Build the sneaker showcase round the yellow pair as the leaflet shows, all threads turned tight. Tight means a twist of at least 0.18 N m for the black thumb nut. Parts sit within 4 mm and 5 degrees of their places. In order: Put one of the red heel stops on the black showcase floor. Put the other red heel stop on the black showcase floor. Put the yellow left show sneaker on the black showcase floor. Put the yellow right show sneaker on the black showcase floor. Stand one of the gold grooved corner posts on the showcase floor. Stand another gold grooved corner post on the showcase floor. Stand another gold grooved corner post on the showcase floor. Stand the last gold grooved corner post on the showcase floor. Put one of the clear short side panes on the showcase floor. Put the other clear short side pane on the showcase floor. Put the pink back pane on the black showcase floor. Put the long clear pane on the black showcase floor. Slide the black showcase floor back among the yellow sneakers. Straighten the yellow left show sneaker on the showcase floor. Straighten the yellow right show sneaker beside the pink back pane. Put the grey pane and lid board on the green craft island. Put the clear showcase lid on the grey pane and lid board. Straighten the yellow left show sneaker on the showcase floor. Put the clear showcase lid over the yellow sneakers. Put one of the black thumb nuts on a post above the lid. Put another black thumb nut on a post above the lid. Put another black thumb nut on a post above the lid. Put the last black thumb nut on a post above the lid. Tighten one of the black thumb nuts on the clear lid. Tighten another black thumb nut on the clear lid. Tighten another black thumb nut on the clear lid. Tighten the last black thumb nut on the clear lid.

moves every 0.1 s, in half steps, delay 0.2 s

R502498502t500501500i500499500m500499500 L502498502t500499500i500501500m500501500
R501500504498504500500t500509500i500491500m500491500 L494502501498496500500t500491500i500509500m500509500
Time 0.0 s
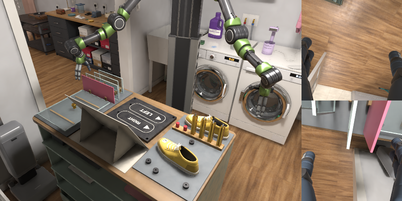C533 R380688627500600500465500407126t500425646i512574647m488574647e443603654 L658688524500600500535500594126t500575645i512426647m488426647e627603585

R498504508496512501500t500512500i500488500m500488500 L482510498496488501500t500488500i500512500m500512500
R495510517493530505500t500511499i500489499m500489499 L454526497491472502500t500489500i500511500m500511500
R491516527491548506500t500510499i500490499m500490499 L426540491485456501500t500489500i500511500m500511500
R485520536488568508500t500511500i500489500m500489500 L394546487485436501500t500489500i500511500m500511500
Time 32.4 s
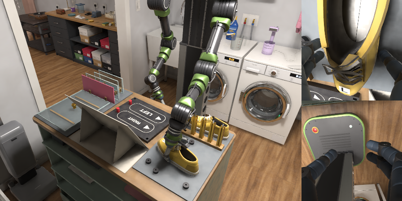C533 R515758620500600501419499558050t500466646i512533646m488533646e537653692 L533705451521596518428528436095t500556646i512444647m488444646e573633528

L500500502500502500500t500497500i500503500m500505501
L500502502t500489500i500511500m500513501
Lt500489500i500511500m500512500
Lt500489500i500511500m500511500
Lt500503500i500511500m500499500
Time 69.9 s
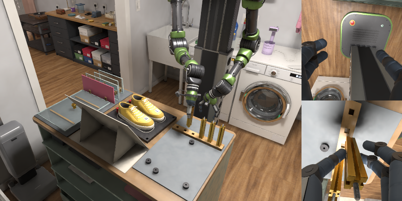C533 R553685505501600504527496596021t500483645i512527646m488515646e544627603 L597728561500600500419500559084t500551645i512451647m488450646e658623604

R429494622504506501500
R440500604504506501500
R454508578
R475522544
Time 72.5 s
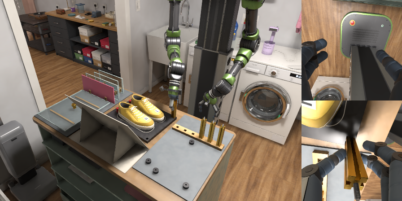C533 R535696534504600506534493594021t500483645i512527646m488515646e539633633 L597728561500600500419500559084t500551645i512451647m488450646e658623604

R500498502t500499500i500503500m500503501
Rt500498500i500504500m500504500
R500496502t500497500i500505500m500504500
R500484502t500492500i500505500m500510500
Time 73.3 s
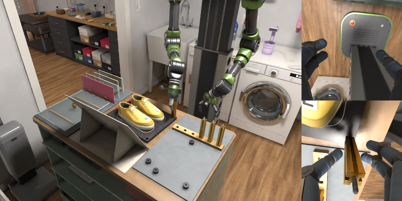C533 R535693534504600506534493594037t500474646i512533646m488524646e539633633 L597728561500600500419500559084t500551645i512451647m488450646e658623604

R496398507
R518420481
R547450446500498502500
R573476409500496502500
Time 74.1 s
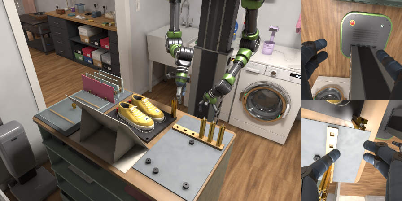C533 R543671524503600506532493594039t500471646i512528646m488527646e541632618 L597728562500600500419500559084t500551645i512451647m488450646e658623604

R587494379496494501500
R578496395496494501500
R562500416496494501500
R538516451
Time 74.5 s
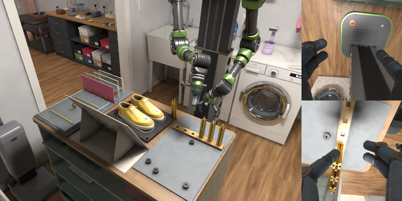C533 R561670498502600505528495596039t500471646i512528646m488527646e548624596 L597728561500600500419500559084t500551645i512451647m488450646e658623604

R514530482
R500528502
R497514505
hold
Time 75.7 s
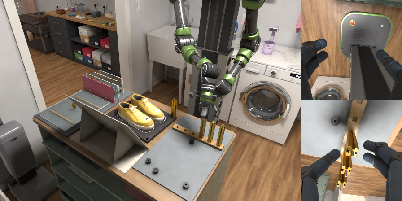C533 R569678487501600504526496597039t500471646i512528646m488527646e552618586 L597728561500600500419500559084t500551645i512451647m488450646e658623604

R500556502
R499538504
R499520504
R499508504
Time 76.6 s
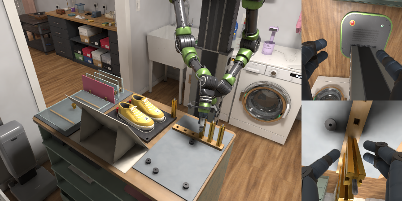C533 R569693487501600503526496597039t500471646i512528646m488527646e552616583 L597728561500600500419500559084t500551645i512451647m488450646e658623604

Rt500505500m500490498
Rm500491498
Rm500491498
Rt500503499m500491497
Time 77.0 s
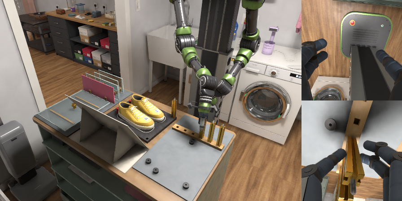C533 R569693487501600503526496597024t500482646i512528646m488517645e552616583 L597728561500600500419500559084t500551645i512451647m488450646e658623604

Rt500505498m500491497
Rt500507498m500491497
Rt500508497
Rt500510497
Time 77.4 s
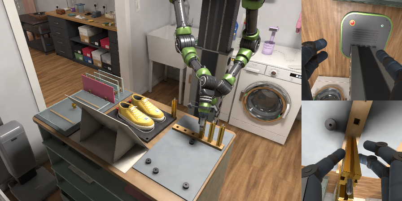C533 R569693487501600503526497597023t500481646i512528646m488514644e552616583 L597728561500600500419500559084t500551645i512451647m488450646e658623604

hold
hold
R500496502
R500492502
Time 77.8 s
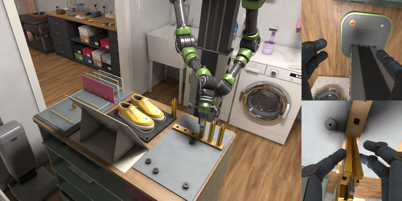C533 R569693487501600503526496597022t500483645i512528646m488515645e552616583 L597728561500600500419500559084t500551645i512451647m488450646e658623604

R502478502
R502462502
R489442506500504500500
R469430514500510500500
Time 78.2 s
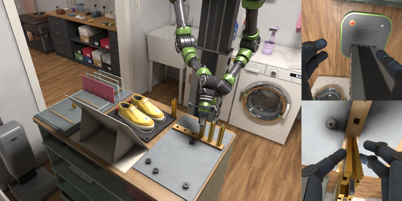C533 R569691486501600503526496597022t500483646i512528646m488515645e552617584 L597728561500600500419500559084t500551645i512451647m488450646e658623604

R429428529500524500500
R392434542502536500500
R366444549502544500500
R357450551502548500500
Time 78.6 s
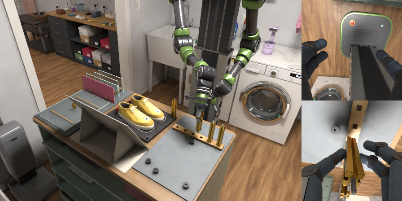C533 R561680489501600503534497594022t500483645i512528646m488515645e550619588 L597728561500600500419500559084t500551645i512451647m488450646e658623604

R355454553502550500500
R355458553502550500500
R353460552500550500500
R353462554500550500500
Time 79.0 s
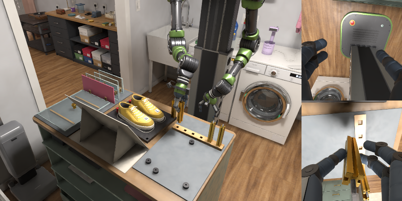C533 R536671498503600503560496580021t500483645i512528646m488515645e542624595 L597728561500600500419500559084t500551645i512451647m488450646e658623604

R351464554502550500500
R351468554502550500500
R351470554502550500500
R351474554500552500500
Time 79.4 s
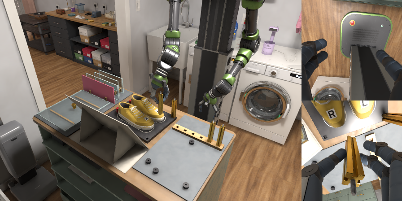C533 R510664507505600503581495558021t500483645i512528646m488515645e535626599 L597728561500600500419500559084t500551645i512451647m488450646e658623604

R351480554500552500500
R351486554500552502500
R352500556502552502500
R352512558500550502500
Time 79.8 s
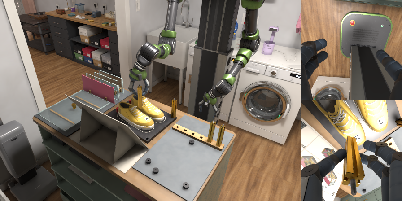C533 R483661516506600501595494529021t500483645i512528646m488515645e527625600 L597728561500600500419500559084t500551645i512451647m488450646e658623604

R357530561500550500500
R361546564500550500500
R371564566500548500500
R383578566500544500500
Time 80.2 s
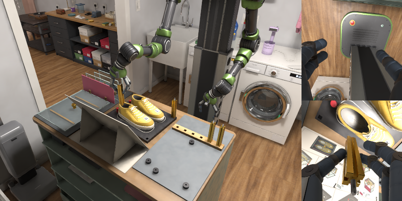C533 R457664527506600499600494498021t500483645i512528646m488515645e518623599 L597728561500600500419500559084t500551645i512451647m488450646e658622604

R407586559500538500500
R433588550502530500500
R466576528
R492556511
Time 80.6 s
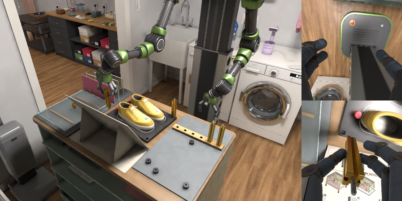C533 R437678538507600498596493472021t500483645i512528646m488515645e508620599 L597728561500600500419500559084t500551645i512451647m488450646e658622604

R504530501500500502500
hold
R504502501
hold
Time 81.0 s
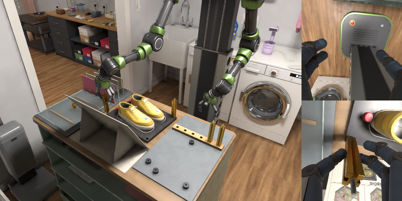C533 R434688540507600498594493468021t500483645i512528646m488515645e505619598 L597728561500600500419500559084t500551645i512451647m488450646e658622604

hold
hold
hold
R502496498
hold
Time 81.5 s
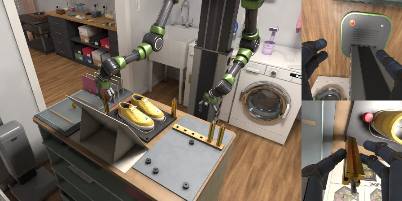C533 R434688540506600498594493468021t500483645i512528646m488515645e505619599 L597728561500600500419500559084t500551645i512451647m488450646e658622604

hold
hold
R504500501497494504500
R506502499496490507500
R506510499496490507500
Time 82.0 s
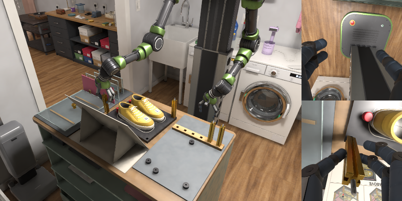C533 R434688539506600498594493468021t500483645i512528646m488515645e505619598 L597728561500600500419500559084t500551645i512451647m488450646e658622604

R504516499
R502518500
R502518500
R500516502
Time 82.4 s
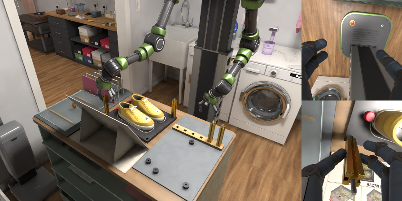C533 R435690539503600497596496473021t500483645i512528646m488515645e507620600 L597728561500600500419500559084t500551645i512451647m488450646e658622604

R502516502
R502514502
R502510502
R502504500
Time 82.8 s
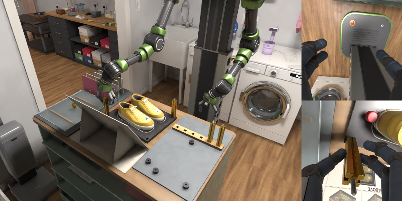C533 R435693539503600497596496473021t500483645i512528646m488515645e507620600 L597728561500600500419500559084t500551645i512451647m488450646e658622604

hold
hold
hold
hold
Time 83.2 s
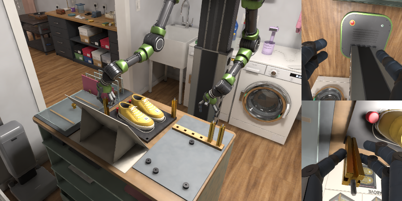C533 R435695539503600497596496473021t500483645i512528646m488515645e507620599 L597728561500600500419500559084t500551645i512451647m488450646e658622604

Rt500499500m500495498
R502498502t500499500m500499500
R502496502t500499500i500502500m500502500
Rt500499500i500503500m500503500
Rt500497500i500505500m500504500
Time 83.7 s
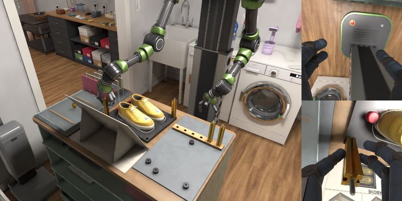C533 R435694539503600497596496473024t500481646i512528646m488515645e507620599 L597728561500600500419500559084t500551645i512451647m488450646e658622604

R502494500t500490499i500506500m500509500
R502484500t500491500i500503500m500509501
R502468500t500494500i500499500
R502440502i500496500
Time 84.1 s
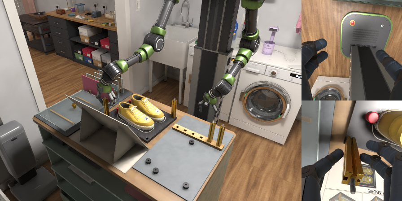C533 R435694539503600497596496473032t500477646i512532646m488520646e507620599 L597728561500600500419500559084t500551645i512451647m488450646e658622604

R500414502i500494500
R493396505500502500500m500501500
R495394503
R528416493500494498500
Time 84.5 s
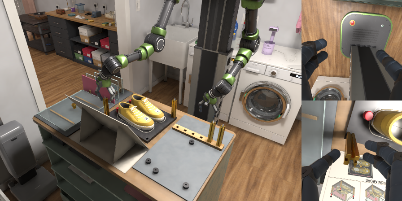C533 R435683539503600496596497473039t500471646i512529646m488526646e508621601 L597728561500600500419500559084t500551645i512451647m488450646e658622604

R569446481502486498500
R613472467502476498500
R636486460502472500500
R648494454500468500500
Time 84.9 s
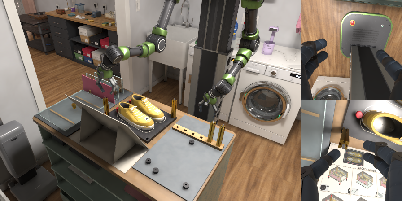C533 R441669537503600497597496477039t500471646i512527646m488527646e510622601 L597728561501600500419500559084t500551645i512451647m488450646e658622604

R650496452500468500500
R650498452500468498500
R650498454500468498500
R650500454500468498500
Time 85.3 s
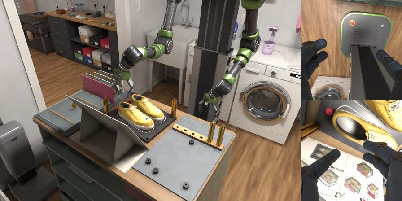C533 R467668529503600498600497496039t500471646i512527646m488527646e521626604 L597728561500600500419500559084t500551645i512451647m488450646e658622604

R650500454500468498500
R650500454500468500500
R650500454500468500500
R650500454500468498500
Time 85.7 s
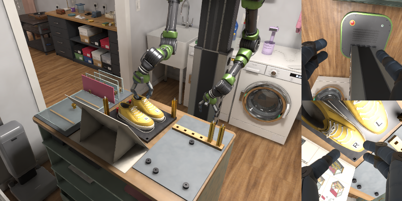C533 R494668520503600500599497516039t500471646i512527646m488527646e530628605 L597728561500600500419500559084t500551645i512451647m488450646e658623604

R650498452500470498500
R650498454500470498500
R648498454500470500500
R637498458500470500500
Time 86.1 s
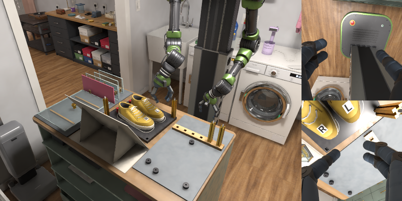C533 R520668511503600501594497535039t500471646i512527646m488527646e537627602 L597728561500600500419500559084t500551645i512451647m488450646e658623604

R619498465500474500500
R589498475500480498500
R560498484500488498500
R530500494
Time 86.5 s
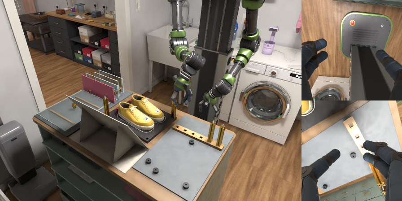C533 R544668503502600502586497550039t500471646i512527646m488527646e544625596 L597728561500600500419500559084t500551645i512451647m488450646e658623604

R511498498
R502498502498498500500
hold
hold
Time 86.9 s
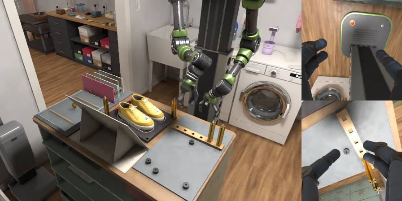C533 R550668501503600502584496554039t500471646i512527646m488527646e547623594 L597728561500600500419500559084t500551645i512451647m488450646e658623604

B500501500
B500507500
B500519500
B500532500
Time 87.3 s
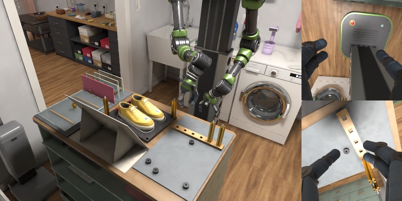C533 R550668501503600502584497554039t500471646i512527646m488527646e547623594 L597728561500600500419500559084t500551645i512451647m488450646e658623604

B501543500
B501550500
B501552499
B500550499
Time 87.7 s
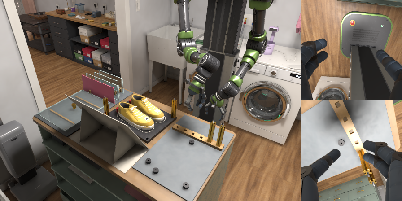C533 R561668493503600502584497554039t500471646i512527646m488527646e557623587 L609728553501600500419501559084t500551645i512451647m488450646e667623597

B500545500
B501536500
B501524500
B500511500
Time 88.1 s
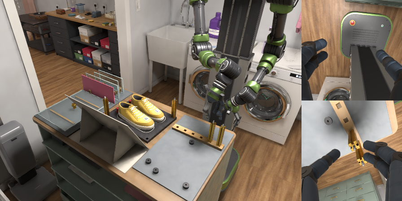C533 R580668479502600502584497554039t500471646i512527646m488527646e575623574 L627728539500600500419500559084t500551645i512451647m488450646e685623584

hold
hold
hold
hold
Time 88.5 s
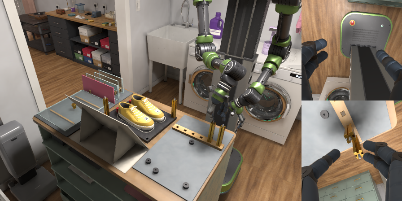C533 R582668477503600502584497554039t500471646i512527646m488527646e580624570 L630728537500600500419500559084t500551645i512451647m488450646e691623579

hold
hold
hold
hold
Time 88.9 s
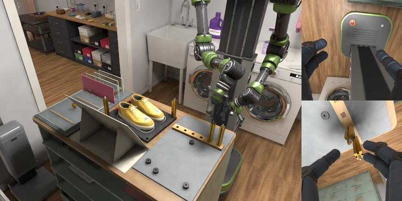C533 R582668477503600502584497554039t500471646i512527646m488527646e580623570 L629728537500600500419500559084t500551645i512451647m488450646e690623580

hold
R493512507
R493528507
R493546505
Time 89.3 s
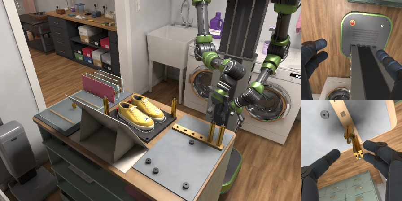C533 R582668477503600502584497554039t500471646i512527646m488527646e580623570 L630728537500600500419500559084t500551645i512451647m488450646e690623580

R497558504
R499566504
R499568504
R499568504
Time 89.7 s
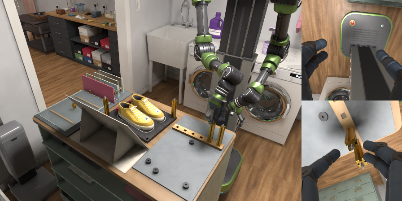C533 R581677478503600502584497554039t500471646i512527646m488527646e579624571 L630728537500600500419500559084t500551645i512451647m488450646e690623580

R499564504
R500556502
R500544502
R500526502
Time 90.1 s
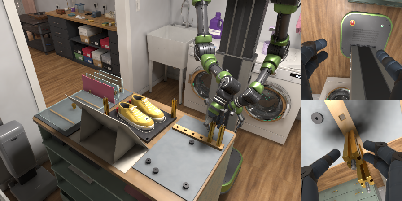C533 R581688478503600502584497554039t500471646i512527646m488527646e579624571 L630728537500600500419500559084t500551645i512451647m488450646e690623580

hold
hold
hold
hold
